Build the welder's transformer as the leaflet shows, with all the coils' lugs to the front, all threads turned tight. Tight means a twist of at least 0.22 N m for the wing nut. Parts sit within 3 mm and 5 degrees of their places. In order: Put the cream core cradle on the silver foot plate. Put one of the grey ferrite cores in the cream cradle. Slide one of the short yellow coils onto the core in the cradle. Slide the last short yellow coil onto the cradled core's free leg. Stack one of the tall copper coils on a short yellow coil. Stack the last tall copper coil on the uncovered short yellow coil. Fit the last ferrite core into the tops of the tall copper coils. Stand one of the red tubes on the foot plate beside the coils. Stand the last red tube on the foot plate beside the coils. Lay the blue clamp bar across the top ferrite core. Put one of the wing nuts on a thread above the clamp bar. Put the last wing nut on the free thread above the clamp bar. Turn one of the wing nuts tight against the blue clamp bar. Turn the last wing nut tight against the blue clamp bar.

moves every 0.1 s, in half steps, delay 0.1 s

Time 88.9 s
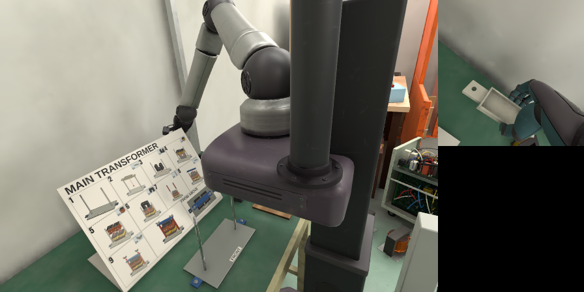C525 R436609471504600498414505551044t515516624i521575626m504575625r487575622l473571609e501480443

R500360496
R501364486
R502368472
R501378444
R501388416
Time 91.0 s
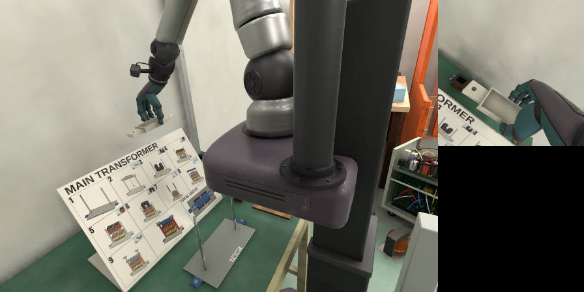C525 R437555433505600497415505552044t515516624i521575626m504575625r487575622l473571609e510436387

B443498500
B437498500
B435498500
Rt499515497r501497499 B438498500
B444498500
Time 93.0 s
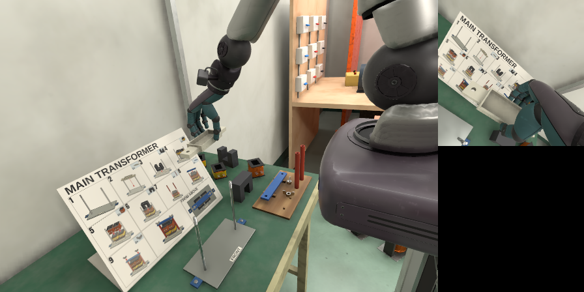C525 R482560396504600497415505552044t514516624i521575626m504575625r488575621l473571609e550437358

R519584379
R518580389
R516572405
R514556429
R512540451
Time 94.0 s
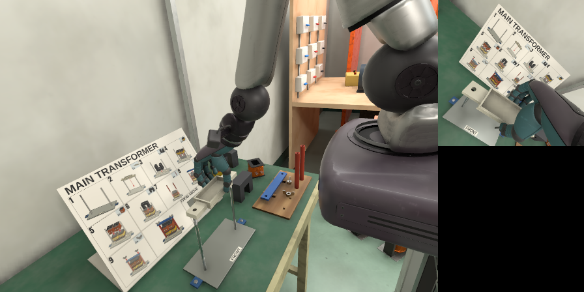C525 R485581368504600497415505553044t515516624i521575626m504575625r488575622l473571609e530443355

R500502500498502504500
R498504500495506506500
R498506500
R500506500
R502510500
R504512500
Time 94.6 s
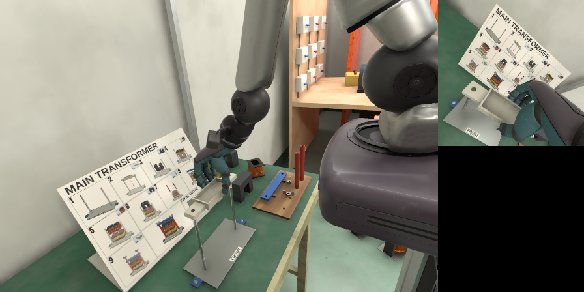C525 R485582368502600495416504554044t515516624i521575626m504575625r488575622l473571609e529444357

R504516500
R502516500
hold
hold
hold
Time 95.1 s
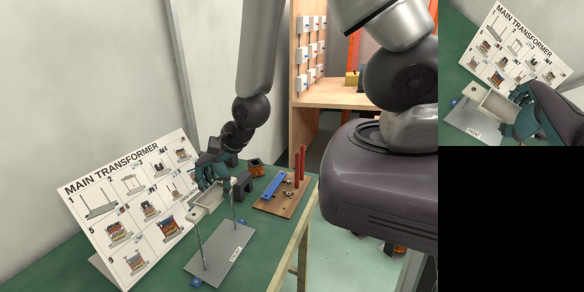C525 R485585368502600495416504555044t515516624i521575626m504575625r488575622l473571609e525446359

hold
hold
hold
R504500502
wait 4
R504514500
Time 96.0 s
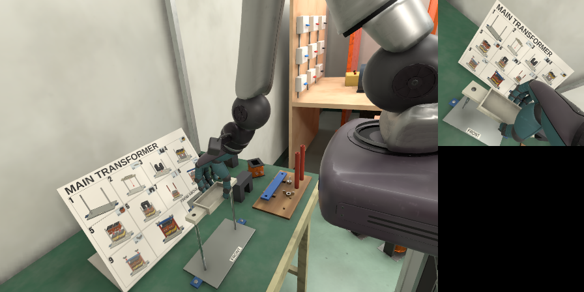C525 R485586368502600495416504555044t515516624i521575626m504575625r488575622l473571609e525447360

R504534500
R502560500
R502578500e423578553
R502592500e417594559
R504598500e419604557
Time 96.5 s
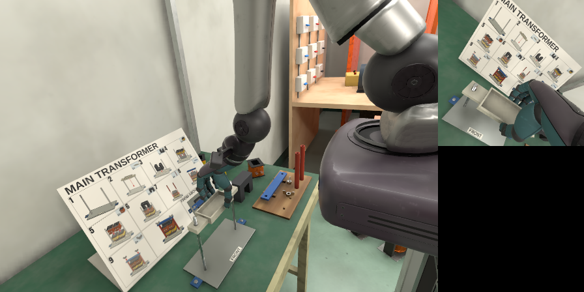C525 R485595369502600495416504555044t515516624i521575626m504575625r488575622l473571609e518453365

R502598500e425608552
R502598498
R502598498
R502598498
R504592500
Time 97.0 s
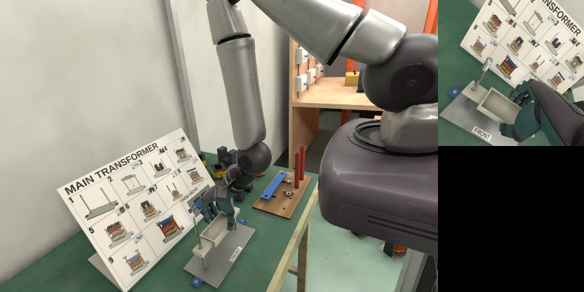C525 R485614368502600495416504555044t515516624i521575626m504575625r488575622l473571609e503473375

R504582500
R504560500
R504540500
R502520500
hold
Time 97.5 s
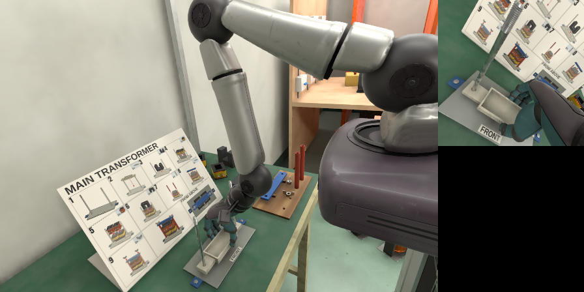C525 R485627368502600495416504555044t515516624i521575626m504575625r488575622l473571609e496490379

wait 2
Rt500512499i499493499m501497500
Rt500504500i500498500m500499500r500499500
Rt500499500i500501500m500501500r500501500l500501500
Rt500497500i500503500m500503500r500504500l500504500
Rt500495500i500505500m500505500r500506500l500506500
Rt500492500i500510500m500509500r500509500l500515500
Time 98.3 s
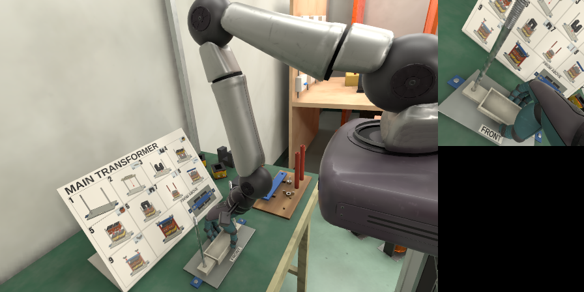C525 R485628368502600495416504555049t515513625i521577626m504577626r488577622l473574609e496491379

Rt500495500i500507500m500507500
Rt500498500
Rt500501500
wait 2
R502486500
R502470500i500501500r500499500l500498500
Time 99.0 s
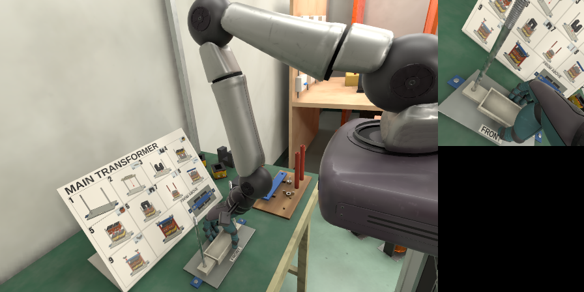C525 R485628368502600495416504555061t515509625i521585626m504585626r488585622l472588609e496491379

R502442500t501505500i500498500m500498500
R504416500t500502500
R504390500t500505500
R504374500t500499500
R504364498
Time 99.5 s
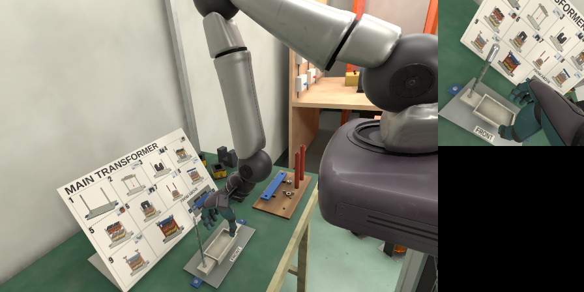C525 R485615369502600495416504555056t515512625i521583626m504583626r488584622l472586609e500479376

R504362498
R504360498
R504362502500502500500
R508376519502512500500
R513396537502526498500
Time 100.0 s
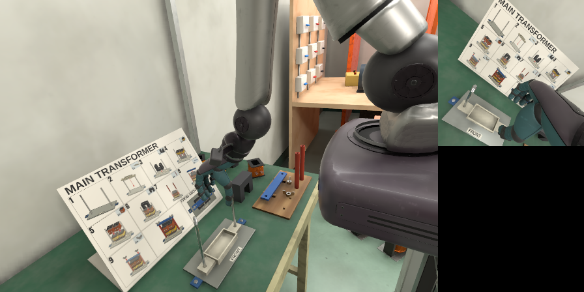C525 R485588369502600496417504555057t515511625i521583626m504583626r488584622l472586609e520451364

R520430570502550498500
R527462601502574498500
R535490632502594500500e475506464
R539508652504606500500e442526477
R540520664504606498500e422542493
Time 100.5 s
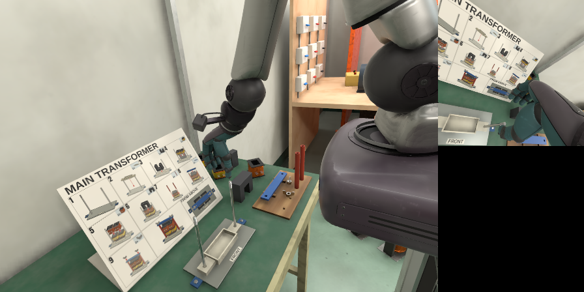C525 R489578385501600496445504583057t515511625i521583626m504583626r488584622l472586609e531442350

R537524670504600498500
R529526671504588498500
R525526673504578498500
R521528674504570498500
R521528674504566500500
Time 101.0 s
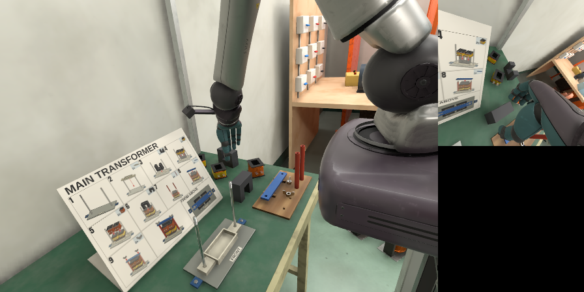C525 R494582417500600498503502600057t515511625i521583626m504583626r488584622l472586609e518450354

R517528672502562500500
R513526672502560500500
R507526671502558500500
R501526671502554500500e502590619
R495526670500552500500e500602612
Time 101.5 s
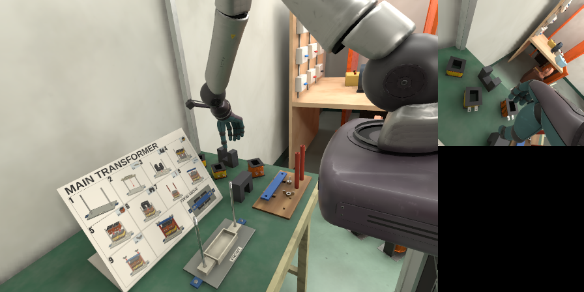C525 R497587450500600500542500591057t515511625i521583626m504583626r488584622l472586609e516462379

R489526668500548502500
R486534655500544502500
R488546637502538502500
R491562604502528500500
R494572570502520500500
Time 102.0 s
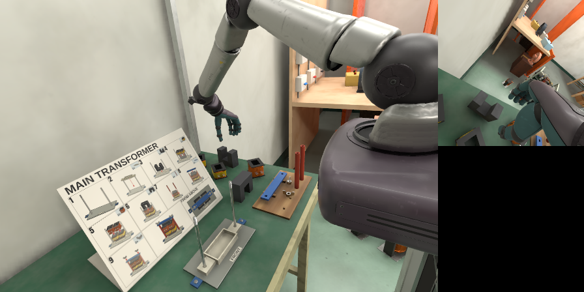C525 R495593478500600499566501575057t515511625i521583626m504583626r488584622l472586609e517484399

R497568538
R501556516
R501534506
hold
hold
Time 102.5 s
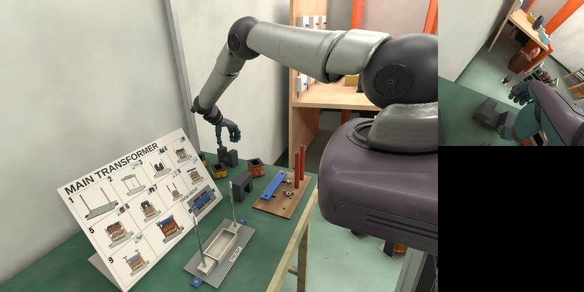C525 R494606487500600500572500569057t515511625i521583626m504583626r488584622l472586609e516501406

R500500498
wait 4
R500498496
hold
hold
hold
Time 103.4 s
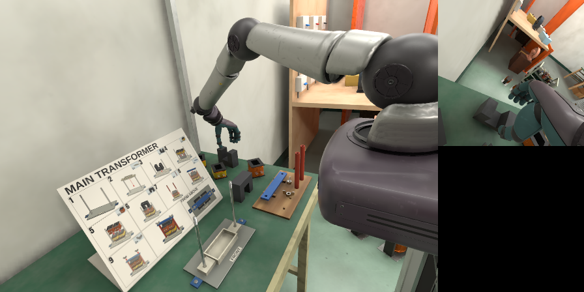C525 R494606487500600500572500569057t515511625i521583626m504583626r488584622l472586609e516502406

hold
R502504498
R502512498
R502526500
R502540500e492538501
R502558500
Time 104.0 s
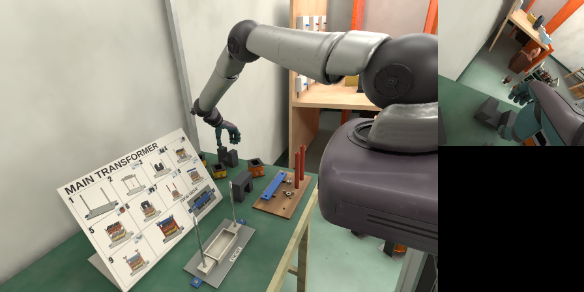C525 R494608487500600500572500569057t515511625i521583626m504583626r488584622l472586609e516503407

R500572500
R502580498
R502578498t500505500i500496500m500495500r500495500l500495500
R502562498
R502544498i500496500m500495500r500495500
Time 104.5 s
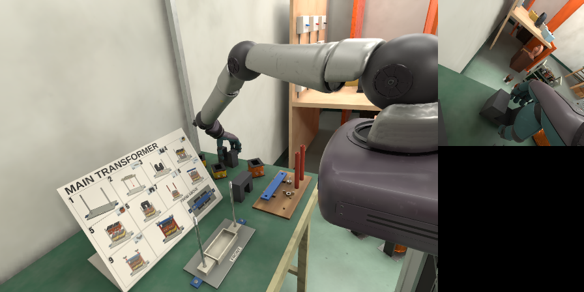C525 R494622487500600500572500569054t515512625i521581626m504581626r488582622l472583609e515514408

R500524498t500504500i500495500m500495500r500495500l500496500
Rt500504500i500495500m500494500r500495500l500496500
Rt500504500i500494500m500494500r500495500l500496500
Rt500504500i500494500m500494500r500495500l500496500
Rt500504500i500494500m500494500r500495500l500496500
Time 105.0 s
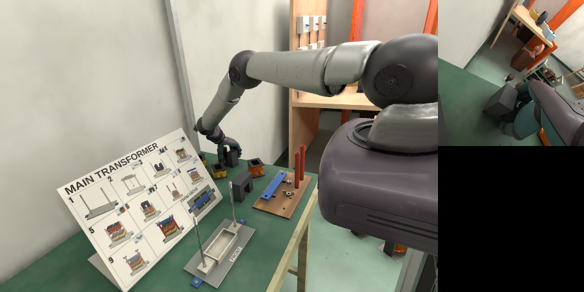C525 R494627487500600500572500569041t515518625i521575626m504573626r488575622l472577609e515520408

R502498498t500500499i500494500m500499500r500495500l500495500
Rt500507499i500496499m500497499r500493500l500493500
Rt501521495i500490497m500494497r500497499
Rt503534490i499484495m500491497r500496499
Rt503537488i499483495m500491497r500494498
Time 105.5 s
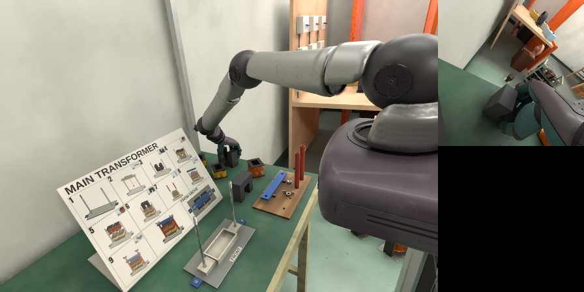C525 R494627488500600500572500570035t515520624i521570625m504570625r488570622l472570609e515520408

Ri499482495m500490497r500495499
Rm500489497l501497499
Ri500481494
Ri500480494
hold
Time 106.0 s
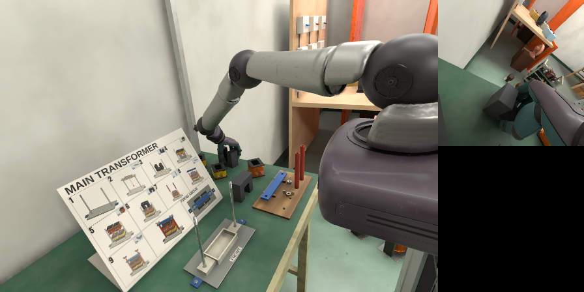C525 R494627487500600500572500570034t516521624i520570625m503570625r487569622l472568609e515520408

hold
R500486498
R500470498
R500440498t500535487r501495499l500499500e495450493
R500408500
R500380496502498500500
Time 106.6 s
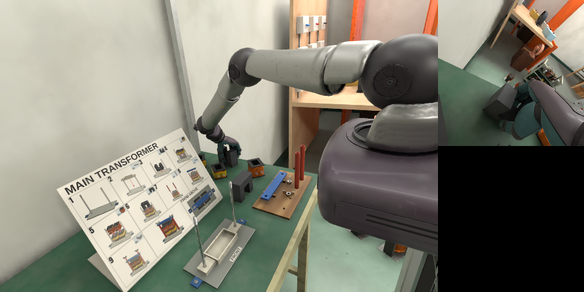C525 R494625487500600499572500569034t517521624i520570626m503570626r487569622l472568609e515517408

R501364484500494500500
R498370460500484500500
R494382431500472500500e498358450
R491404395500456500500t499535487e494354427
R488420366500444500500e490358409
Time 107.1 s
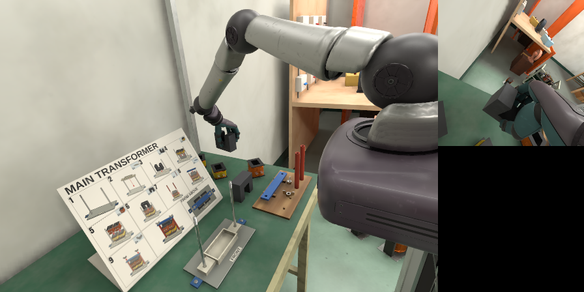C525 R494603483500600500567500574034t517521624i520570626m503570626r488569622l472568609e515494403

R485430346498436500500
R486436336498434500500
R487440332498434500500
R487444330498436500500t498535487m501489496e499404375
R489448330498438500500e497418369
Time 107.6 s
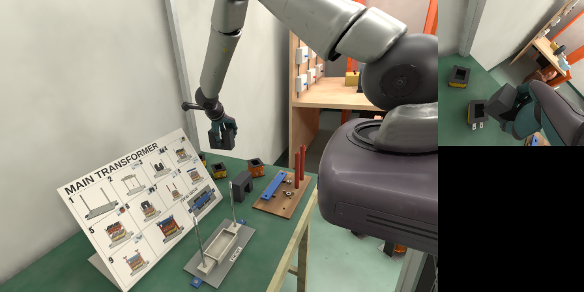C525 R490590456500600500533500594034t517521624i520570626m503570626r488569622l472568609e514468384

R489450330498440500500e502428364
R491452331498442500500e510436364
R493454329498444500500e522444369
R493456329498442500500e538446385
R495458329500438500500e562444415
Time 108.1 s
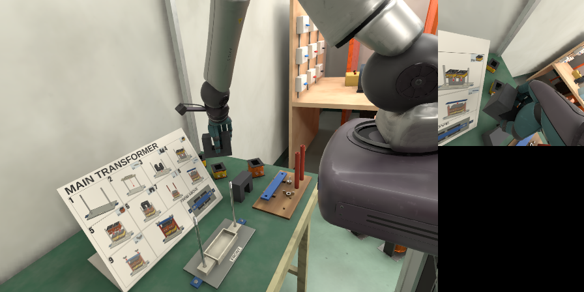C525 R487581424500600500494500600034t516521624i520570626m504570626r488569622l472569609e514454357

R497462329500430500500e582442455
R497466329500422500500e594446484
R497470331498414500500e594454500
R497474333500408502500t497535487e584464507
R495488347500414502500e557480515
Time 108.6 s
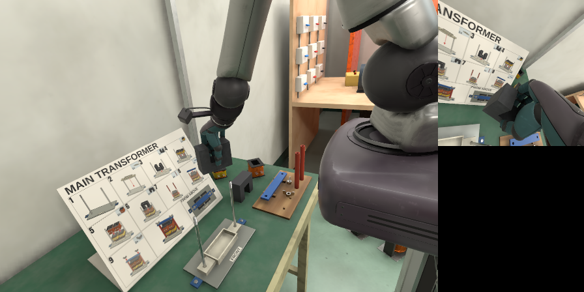C525 R485575391501600500450500587034t516521624i520570626m504570626r488569622l472569609e528442347

R497508369500424502500e520498526
R498540405500444500500e466524541
R499572440498462500500e421554557
R499602466e384584568
R499620484e369612575
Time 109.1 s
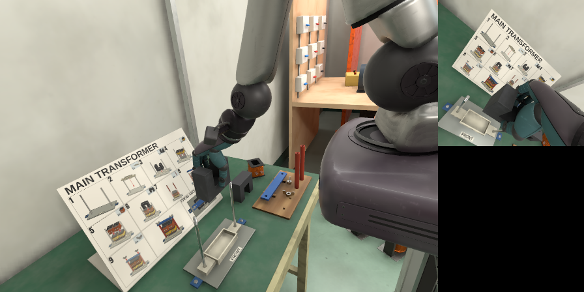C525 R484579368501600502416500555034t515521624i520570626m504570626r488569622l472569609e529442352

R501630492e369632571
R504630496e380642564
R506624499e397642551
R504612500
R504590500
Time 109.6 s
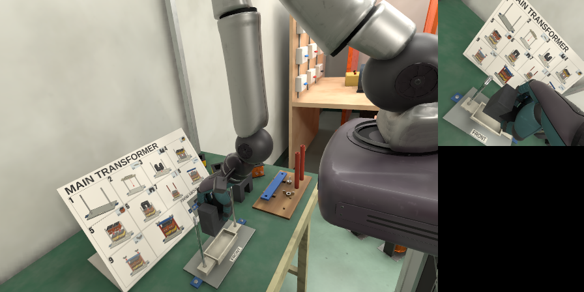C525 R483604366500600501414500551034t515521624i520570626m504570626r488570622l472569609e504466365

R504564500
R504534500
R504514500
hold
hold
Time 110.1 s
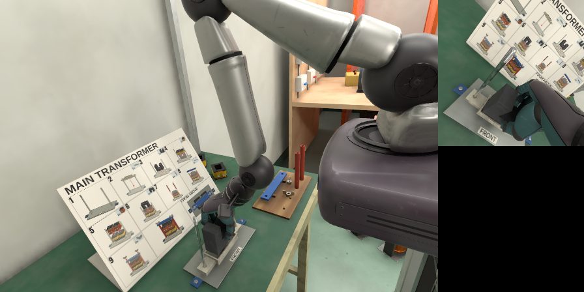C525 R483618366500600500414500552034t515521624i520570626m504570626r488570622l472569609e496481369

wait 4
R504492502
Rt499535488i500481494r500494498
hold
R504492502
hold
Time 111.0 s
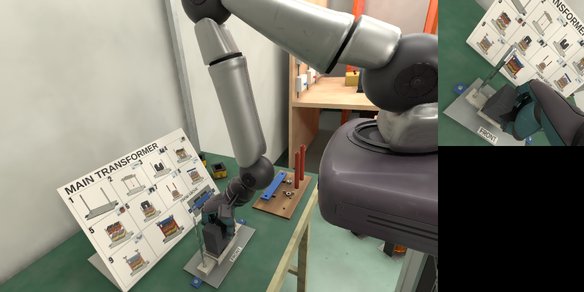C525 R484618366500600500414500551034t515521624i521570626m504570626r487569622l472569609e496481370

hold
R502496502498504502500
R500500502498508502500
R500502502
R500502500498504502500
R500504500
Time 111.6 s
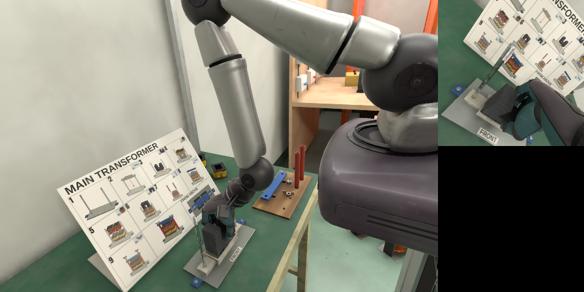C525 R483619366500600500416500554034t515521624i521569625m504570626r487569622l472569609e496482370

R502506500
R502510500
R502512500
R502512500
R502512500
